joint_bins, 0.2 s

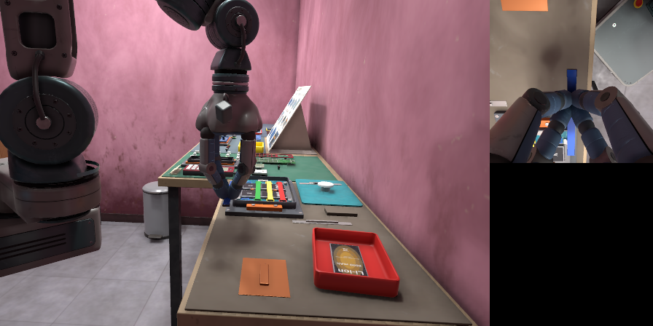R joints 84 -63 -9 131 0 58 -112, 320 -254 76, 0 0 -100, -3 100 0, 2, tips 0 -10 160, 11 0 159, 0 11 159, -11 0 159. Torso joints 507. Base. Camera -26 -689 240, 64 74 -21, 76 -65 3

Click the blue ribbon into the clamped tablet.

106 127 138 118 128 128 152 0 128 128 128 128 128 128 128 128 128 128 128 128 128 128 128 128
